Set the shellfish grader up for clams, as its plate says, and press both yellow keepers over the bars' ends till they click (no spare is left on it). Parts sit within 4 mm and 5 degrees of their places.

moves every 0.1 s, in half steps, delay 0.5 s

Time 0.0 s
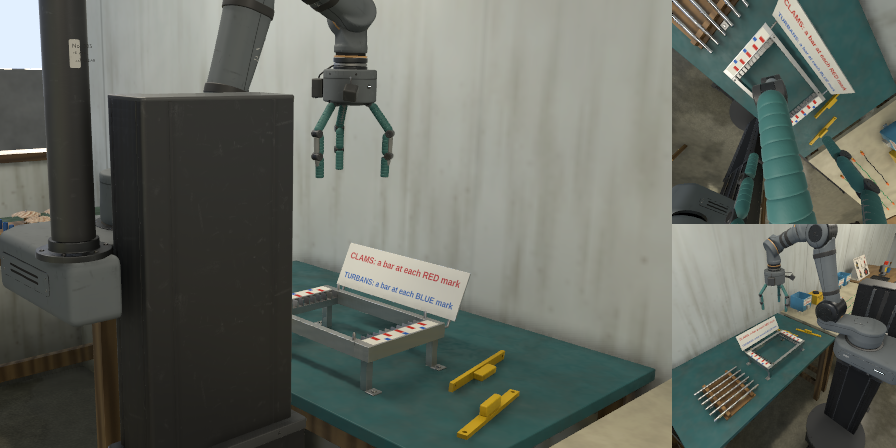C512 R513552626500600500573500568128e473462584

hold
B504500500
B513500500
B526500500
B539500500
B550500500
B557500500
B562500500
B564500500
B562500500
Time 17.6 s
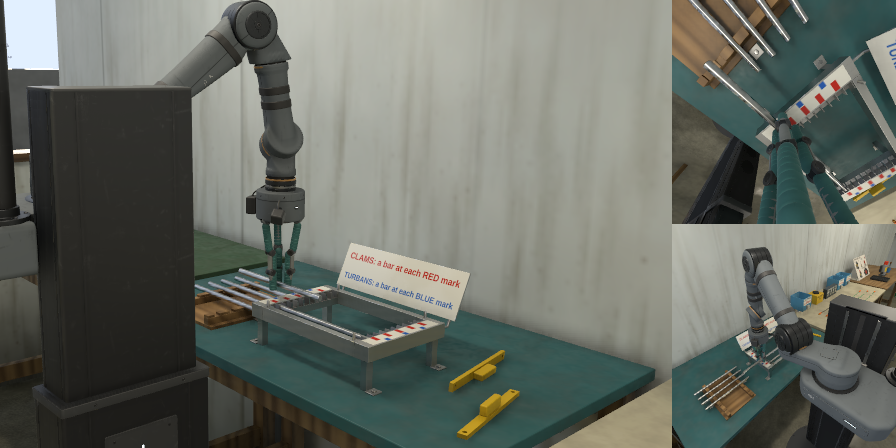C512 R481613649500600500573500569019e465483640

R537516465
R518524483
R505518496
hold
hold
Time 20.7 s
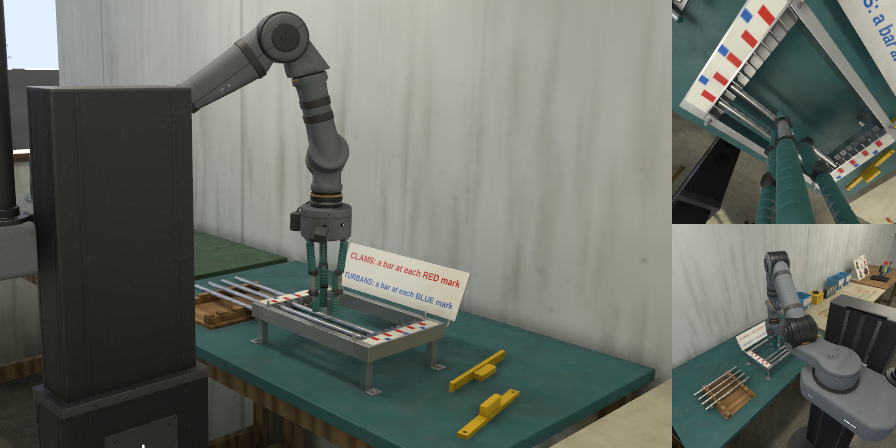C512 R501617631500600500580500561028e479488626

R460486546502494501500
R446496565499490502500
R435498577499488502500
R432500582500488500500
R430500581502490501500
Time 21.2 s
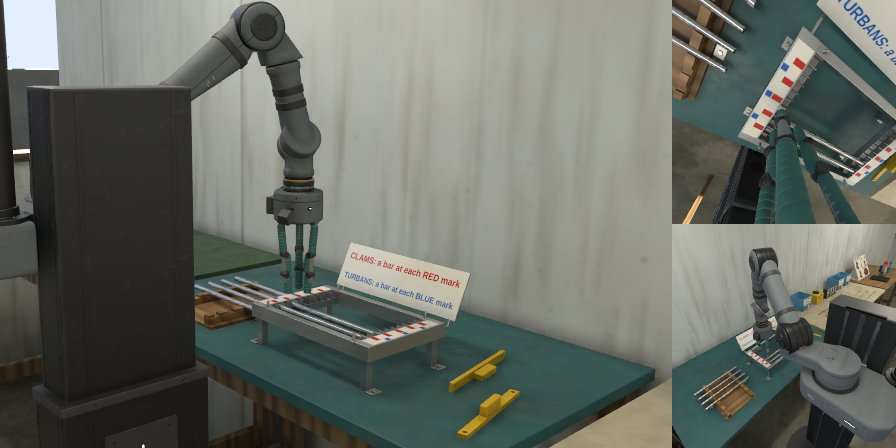C512 R488611645501600499588500548034e467483637

R430500581502488501500
R433500580500488500500
R433502580500488500500
R431506579502488501500
R437520574502490501500
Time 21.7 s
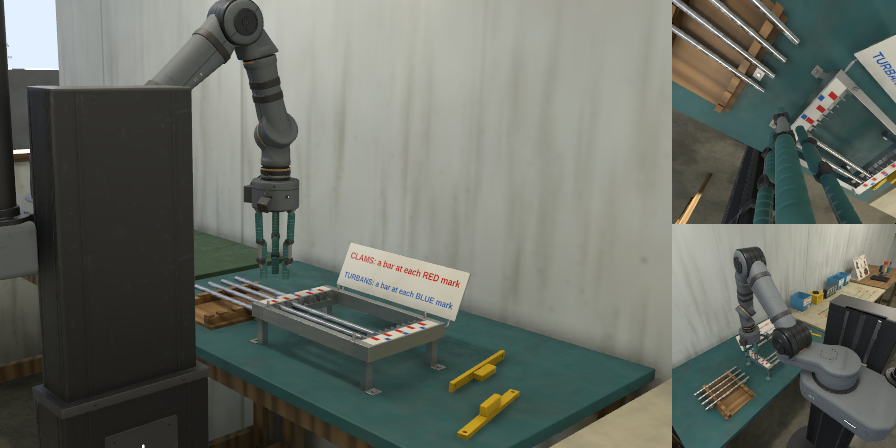C512 R474609663500600499583500556038e455481649

R446538565502492501500
R462560547503494499500
R479574529503496499500
R491564513
R499546504
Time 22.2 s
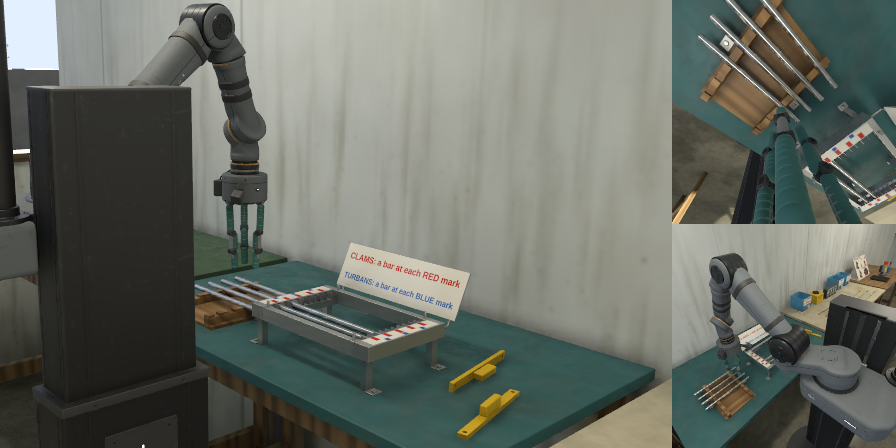C512 R455610685500600499577501564038e439483664

R501524498
hold
hold
hold
R500516500500498500500
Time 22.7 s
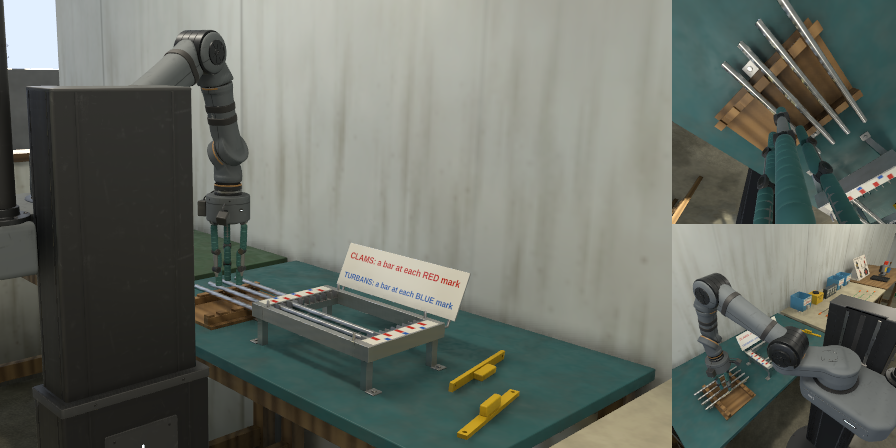C512 R446625696500600499573501568037e435496677

R500530500
R502536501498498499500
R502530501
R500518500500500500500
hold
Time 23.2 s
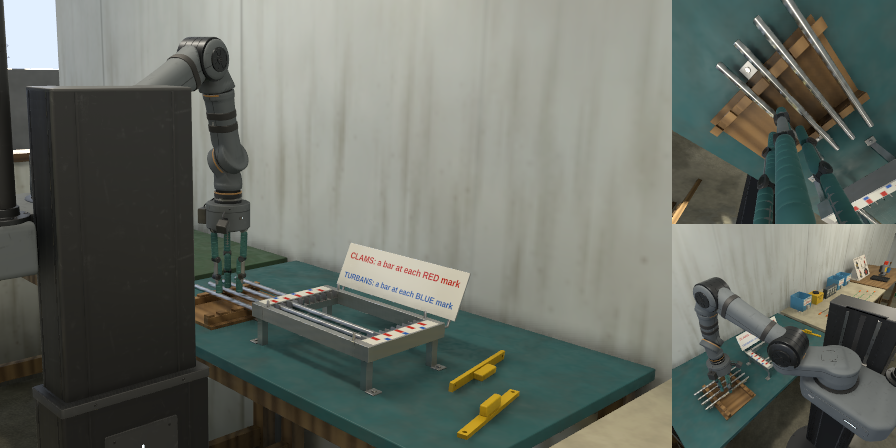C512 R446628696500600500573500568038e435499677

hold
R500500500500500500472
hold
hold
hold
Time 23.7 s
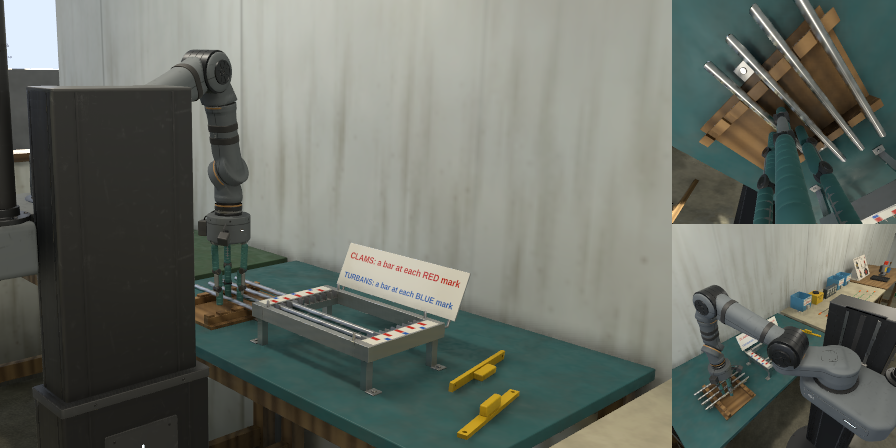C512 R446636696500600499573500569038e437505680

hold
hold
hold
hold
hold
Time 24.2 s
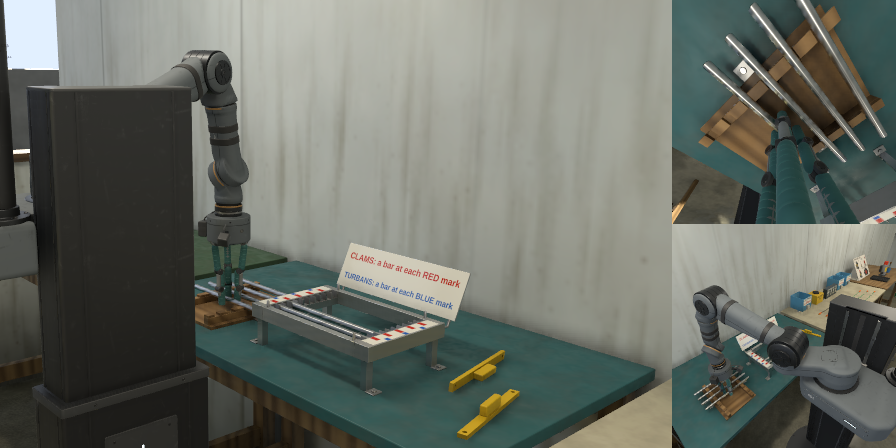C512 R446636696500600499573501569021e437505680

hold
R502478501
R502452501
R505424492
R515408481
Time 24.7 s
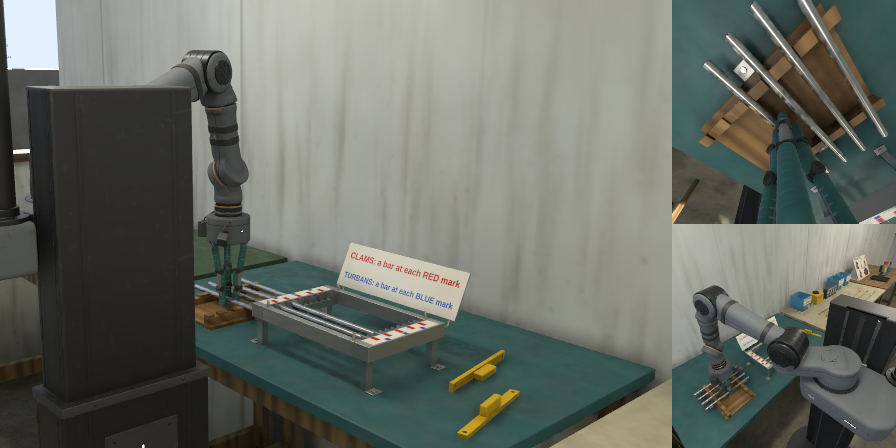C512 R446636696500600499573501569020e437505680

R534418463
R555440445
R571468432
R578488424
R580498421
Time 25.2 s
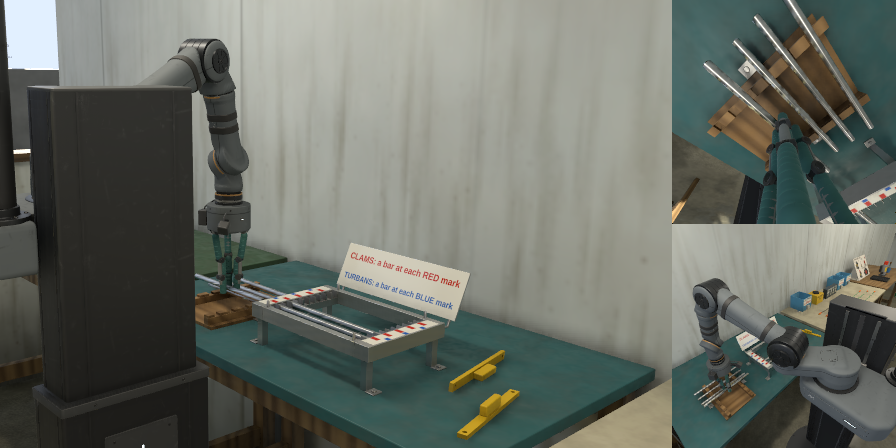C512 R447627696500600500573500569019e435497677

R580498421
R580498421
R580500421
R579500423
R581498424
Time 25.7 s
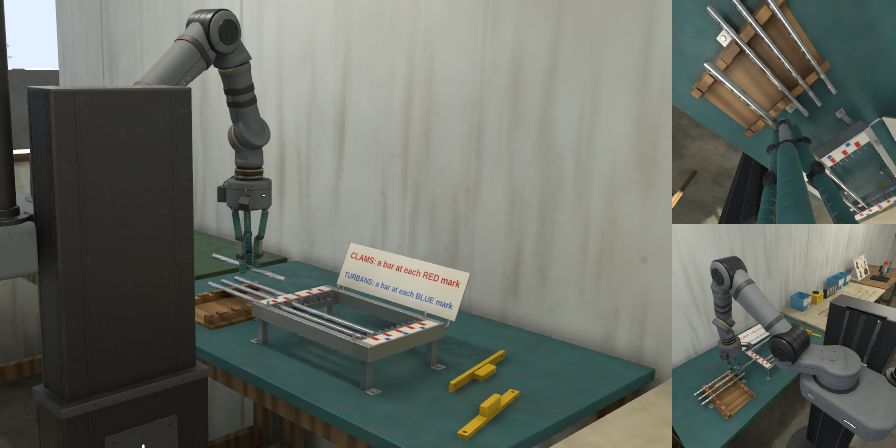C512 R462613681500600500573500569019e445485662

R582498422
R581500419
R580500421
R578498424
R573500433
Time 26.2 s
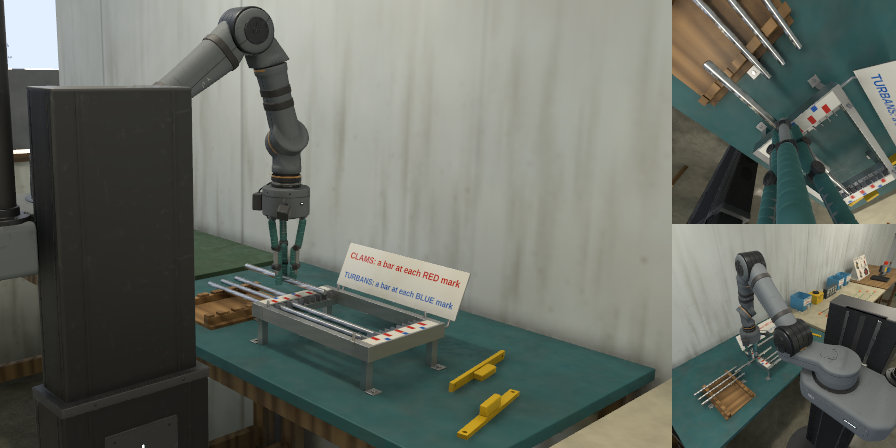C512 R483613659500600500572500569019e463485646

R559506443
R536516466
R517526485
R505518496
R500506500
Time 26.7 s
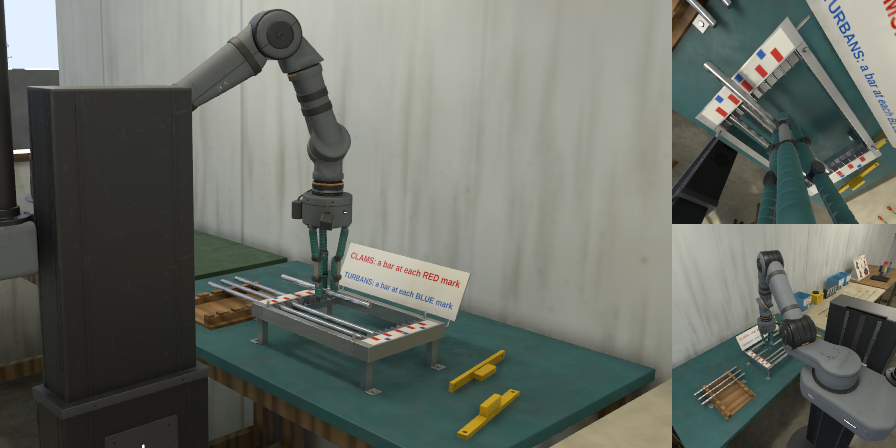C512 R505613638499600499573501569019e478487629

hold
hold
R500510500
R500520500498502499500
R500524500
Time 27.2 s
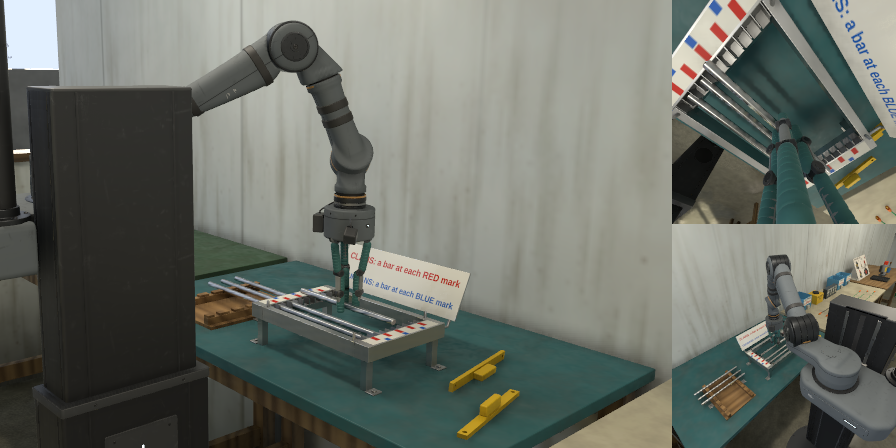C512 R514618629500600499573501569019e485492622

R500522500
R498514499
hold
R500500500
hold
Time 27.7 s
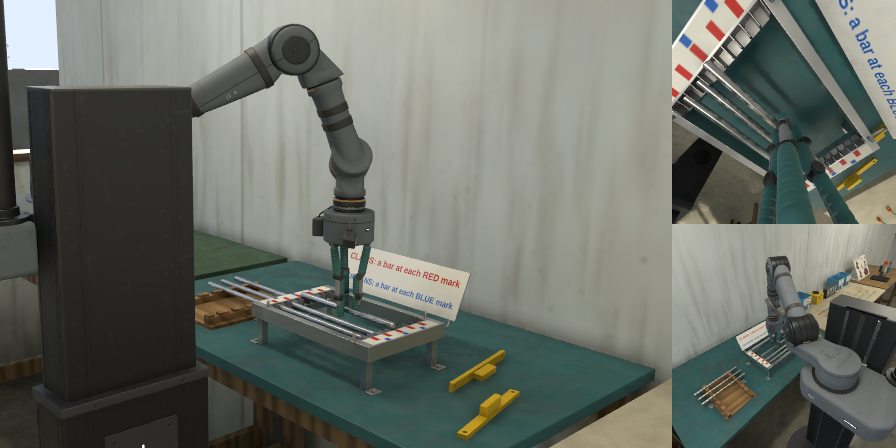C512 R514620629500600499573501568019e486494623

R500502500500500500510
R500502500500500500508
hold
hold
hold
hold
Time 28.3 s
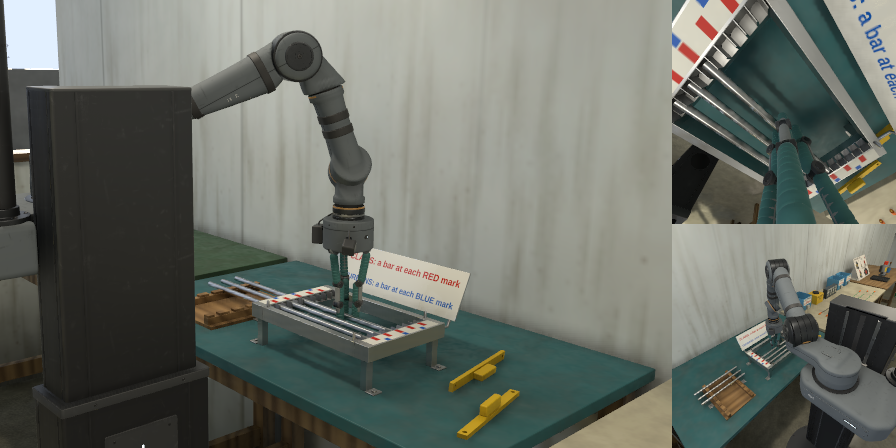C512 R514623629501600499573501568019e487497623

R500480500
R499458502
R493438507
R484432518500500500510
R468446539
R453470558
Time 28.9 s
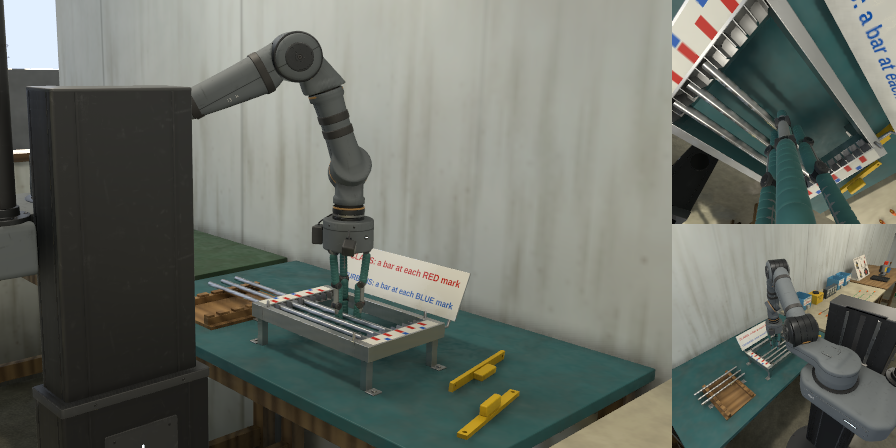C512 R514623629501600499573501568027e487497623

R441494571
R435508577
R433512580
R430512581
R433512580
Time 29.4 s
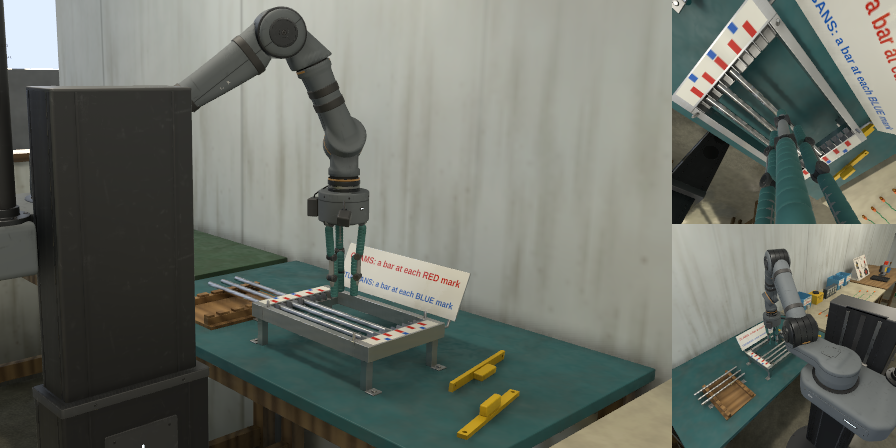C512 R511609633501600499573500568033e478485625

R433512580502500501500
R433512580
R434512579
R434512579
R433512580
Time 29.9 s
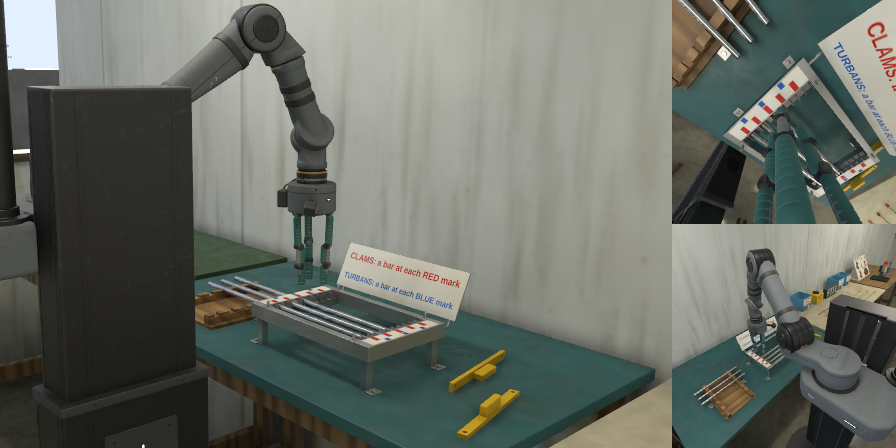C512 R494610654501600498573500568037e467484641

R433512580
R433512580
R435514577
R439520575
R452536559
